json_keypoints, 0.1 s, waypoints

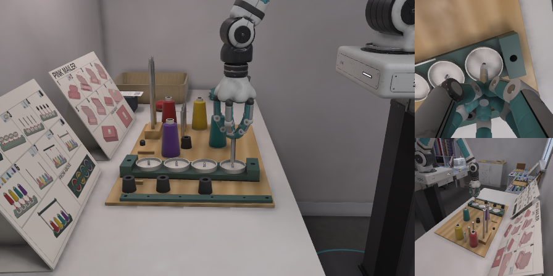R 482 106 133, 0 -1 -100, -25 97 -1, 8, tips 0 -11 147, 11 -3 147, 7 10 147, -7 10 147, -12 -3 147. Base. Camera 562 1058 471, -1 -94 -35, -100 1 1
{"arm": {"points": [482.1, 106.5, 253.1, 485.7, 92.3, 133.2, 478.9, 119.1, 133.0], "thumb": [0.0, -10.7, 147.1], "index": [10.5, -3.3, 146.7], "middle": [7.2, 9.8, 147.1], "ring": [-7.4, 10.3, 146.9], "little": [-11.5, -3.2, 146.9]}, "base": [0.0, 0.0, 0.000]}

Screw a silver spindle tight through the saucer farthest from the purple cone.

{"arm": {"points": [483.0, 106.5, 250.0, 484.7, 96.7, 130.0, 479.9, 116.1, 130.0], "thumb": [0.0, 0.9, 140.5], "index": [-3.8, 1.4, 138.0], "middle": [-2.8, -4.3, 136.3], "ring": [2.6, -2.8, 137.4], "little": [4.5, 2.5, 136.9]}, "base": [0.2, -0.4, 0.000]}
